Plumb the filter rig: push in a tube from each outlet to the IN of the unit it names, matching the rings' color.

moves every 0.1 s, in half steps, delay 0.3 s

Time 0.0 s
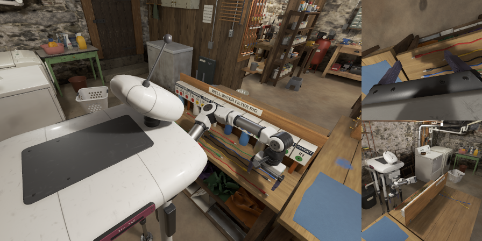C536 R600665370500600501438499579110e547624440

hold
R500496500
R500486500e500486500
R500474500e500472500
R500460500e500460500
R500452500e500456500
R500442500e500450498
R500448500e500450498
R500454500e500454500
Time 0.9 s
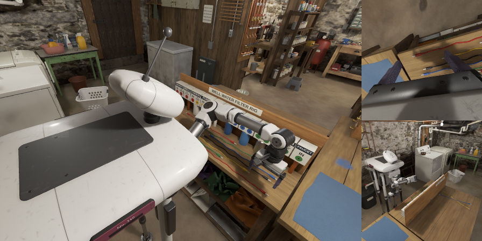C536 R600660370500600501438499579110e547619440

R500458500e500456500
R500456500e500456500
R500456500e500456500
R500456500e500456500
R500458500e500456500
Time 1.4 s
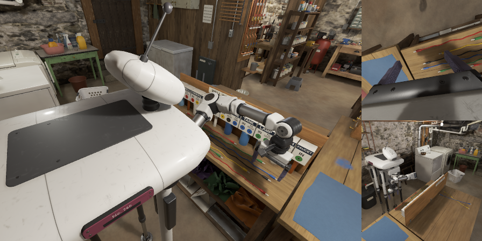C536 R600647370500600501438499579110e547607440

R500456500e500456500
R500456500e500456500
R500456500e500456500
R500458500e500456500
R500464500e500458502
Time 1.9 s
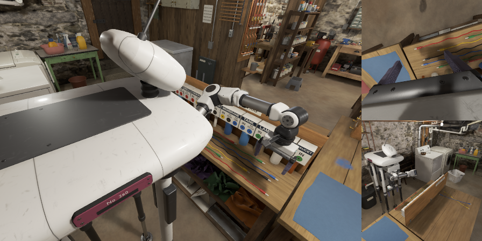C536 R600636370500600501438499579110e547596440

R500474500e500466502
Re500482502
hold
hold
hold
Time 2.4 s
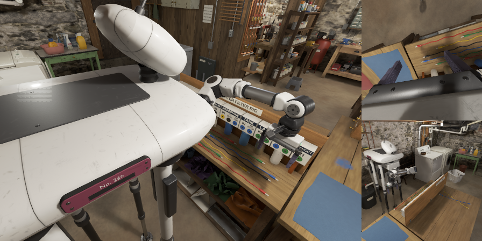C536 R600626369500600501438499579110e547585440

hold
R488508527500488500460
R477518559500476498460
R465526586500464496460
R460530598500460496500
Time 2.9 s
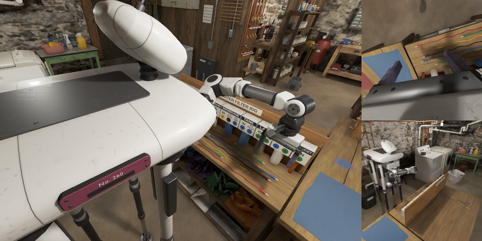C536 R600626370500600501438499579110e547585440

R458534604500458498460
R458534604500458498462
R458534604502456498500
R458534604502456498500
R458534604502456498500
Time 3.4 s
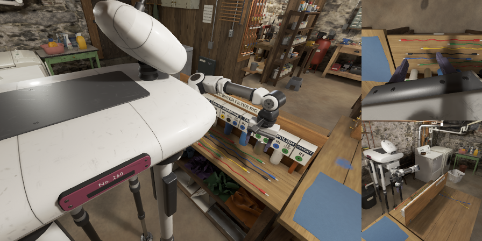C536 R591634392502600501416502555064e528589453

R458534604502458498500
R458534604502458498500
R458534604502458498500
R458534604502456498500
R458534604504456498500
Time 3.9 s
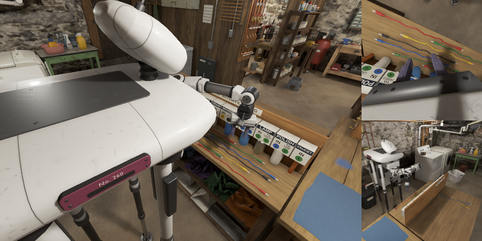C536 R581642419504600503402503520047e503594461

R458534604504456498500
R458534604504458498500
R458534606504458498500
R458534606504458500500
R458534604504456500500
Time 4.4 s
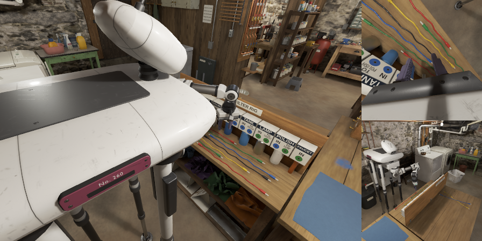C536 R571650443504600507401505486047e481600462

R458534604504456498500
R456536604504456498500
R456538602502458500500
R463544590502464500500
R472554575504470500500
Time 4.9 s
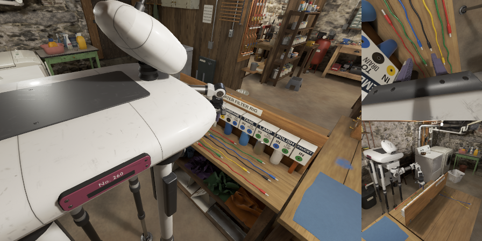C536 R559660472501599511415507447047e469604460

R483560549504482500500
R493556526
R497536510
R500514502500500500500
hold
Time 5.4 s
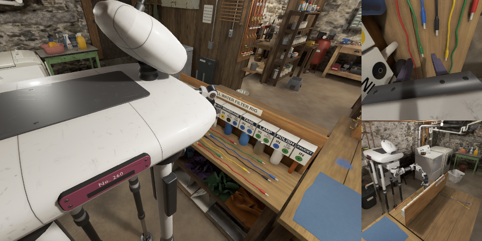C536 R551673490498599513432508427047e465610459

hold
hold
R500524502500502500476
R500548506
R498564508500502500500
R498562508
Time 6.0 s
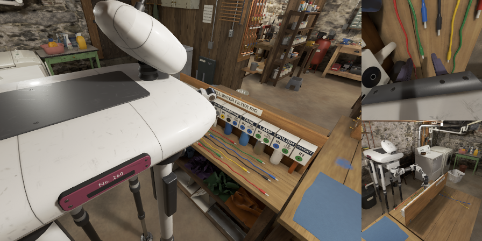C536 R551676491498599513432508427047e465612460

R498552508
R500540506
R500522504
R500508500
hold
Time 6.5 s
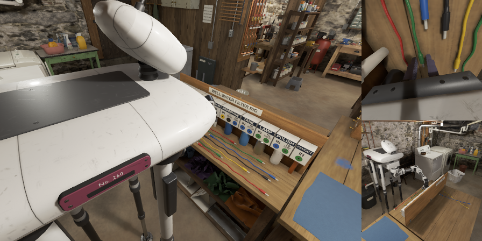C536 R551690493498599513431508428023e466618460

hold
R500502500500500500476
hold
hold
hold
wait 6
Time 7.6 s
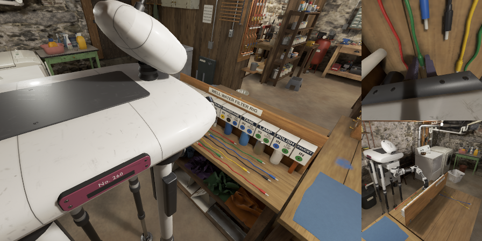C536 R551692493498599513431508428012e466620460

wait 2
R502460496500506500500
R502416492500512500500
R500376494498530500500
R500364496496546500500
R502358500494560500500e493446490
R502358500496566502500e500454492
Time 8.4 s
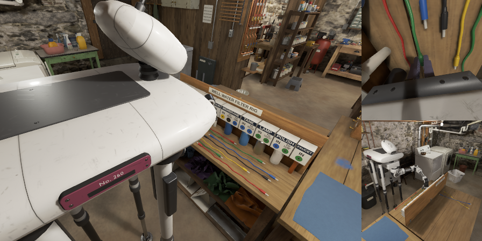C536 R551684493499599513428508431011e465615460

R500360502496568502500e506452492
R500360502496568502500
R498360502496568504500
R500360502496568504500
R500358500496568506500
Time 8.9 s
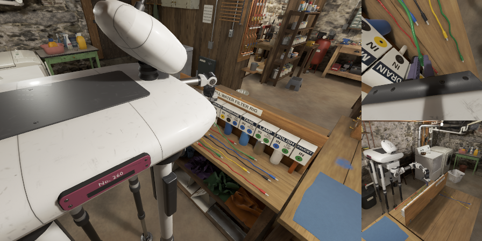C536 R551649492504600509404506474011e464602458

R500358500498568504500
R504360500506568500500
R510362495514566493500
R528372474525560485500
R547388449527552482500
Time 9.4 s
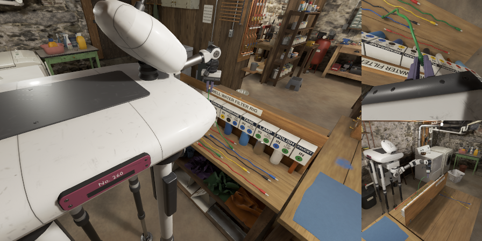C536 R551613492504600502405503532011e472588456

R567424420521538483500
R580456400509522488500
R586484389498510492500
R587496383494504494500
R583502383492502496500e552478495
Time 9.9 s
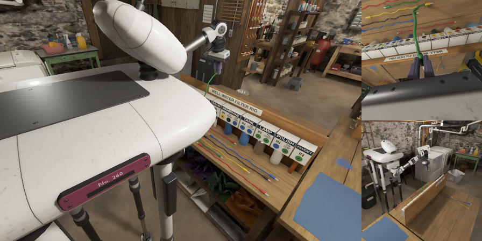C536 R560584482519597515431502573011e477578452

R583502381490502495500e559474491
R581500380488502497500e570484494
R581502380488502497500e586500501
R577502380490500497500e588498495
R573502376490500497500e595500491
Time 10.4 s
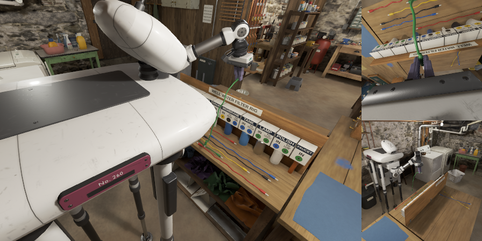C536 R581582453524596511435508576011e490572451

R565500372490502499500e595502485
R560500369490502499500e595500479
R552502367490502499500e598506476
R546500364490502499500e590500467
R540504364490502503500e590500459
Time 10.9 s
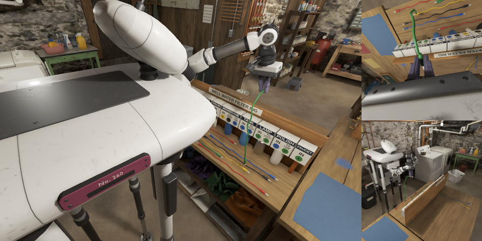C536 R599582425526597503436515575011e512572449

R533514370492500508500e593506453
R522550397497500518500e584516461
R512588435504500528500e568522470
R505612476508500533500
R508622504508500531500
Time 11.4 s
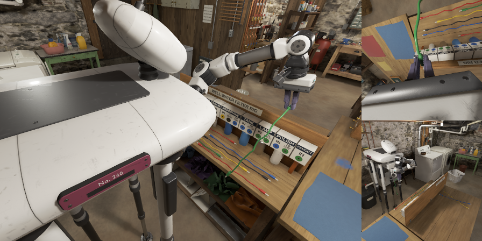C536 R611583388523597495436519575011e536572440

R519626523505500518500
R530628532
R532630536502500498500
R528632536504500494500
R520630531509502490500
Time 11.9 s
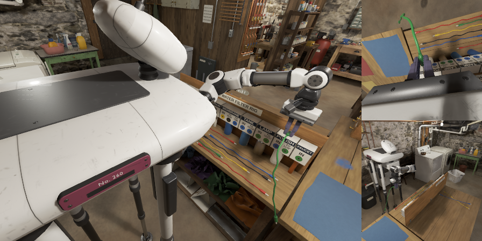C536 R615610382500600500434500575011e549581437

R518624531509500488500
R526600532507500490500
R538574534504500494500
R548552533
R550542531
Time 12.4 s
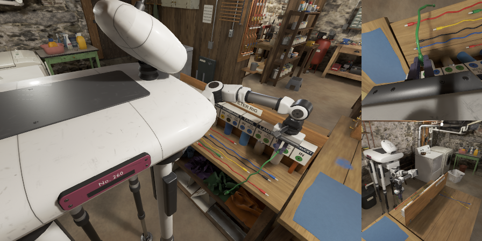C536 R621643390505600505434500575011e548596444

R548536531
R544530529
R529520518
hold
hold
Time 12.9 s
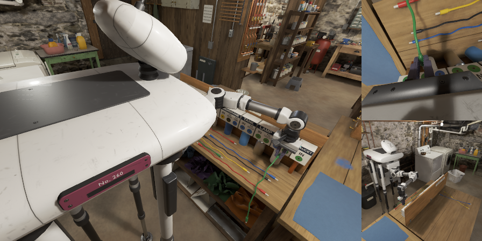C536 R632657399508599507434500575011e552604444

hold
hold
hold
hold
hold
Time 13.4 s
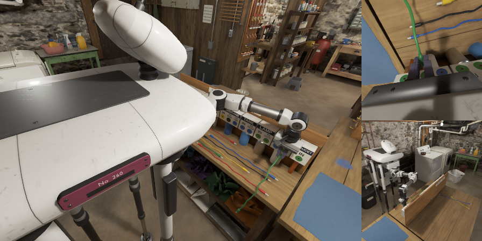C536 R636660401508599507434500575011e554605443

hold
hold
hold
hold
hold
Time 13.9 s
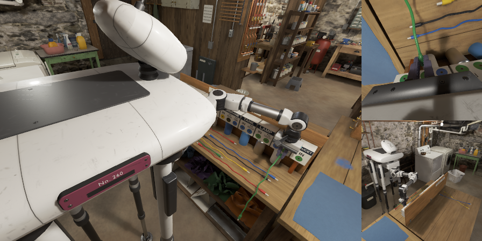C536 R636660401508599507434500575011e554605443

R512498509498500502500
R523498515
R523498515498498502500
R515500511
R511500511500500500500
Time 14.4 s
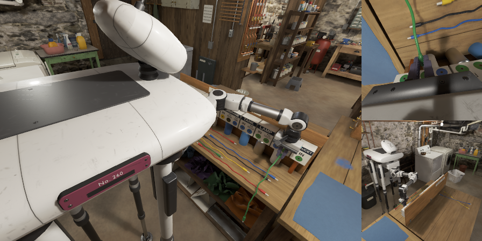C536 R637660401508599507434500575011e554605443

R511500511
R513500513
R513500511
R508500506
hold
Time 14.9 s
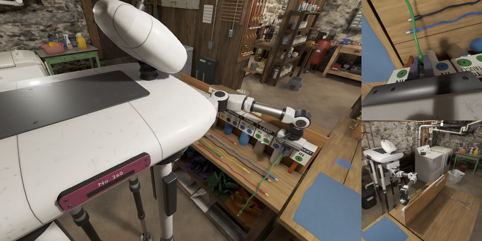C536 R641660405507600506434500575011e556606441

R506500506502500496500
hold
hold
R510500509
R513500513
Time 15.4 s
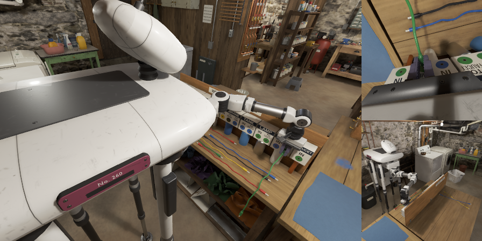C536 R642660405506600505434500575011e556606441

R519500517502500496500
R517502519504500494500
R521502521
R525502525
R525502525504498492500
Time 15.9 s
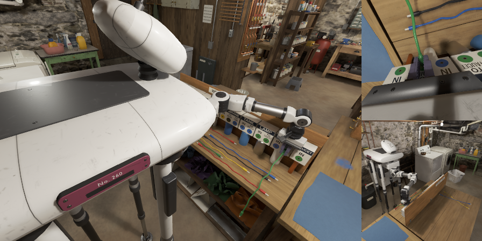C536 R643660406506600505434500575011e557606440

hold
R517502519
hold
hold
R513500515502498496500
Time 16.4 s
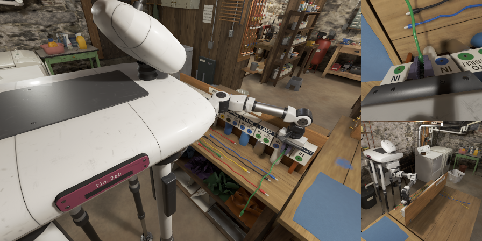C536 R644660407507600506435500576011e557606440

R508500508502498498500
R502500504500498498500
R498498498500500500500
R496498498
hold
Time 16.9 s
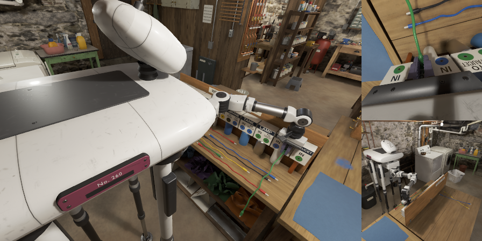C536 R644660407507600506434500575011e557606440

hold
R498498500498500502513
hold
R500498500
hold
hold
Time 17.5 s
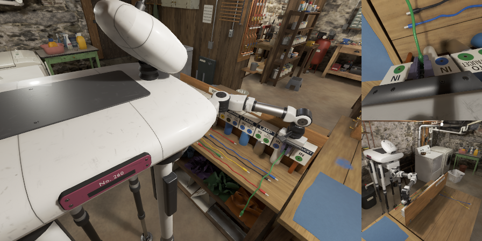C536 R644660407507600506434500575011e557606440

hold
hold
hold
hold
R487476487500492502500
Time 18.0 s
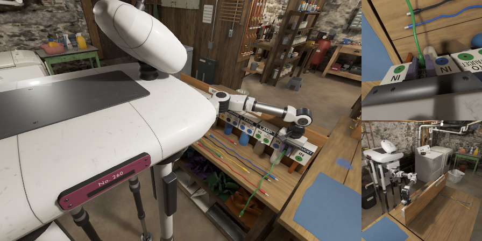C536 R644659407506600505434501575024e557606440

R475456475496482502524
R466468462490462505500
R464502456483442509500
R467530452481432509500
R471538452480428507500
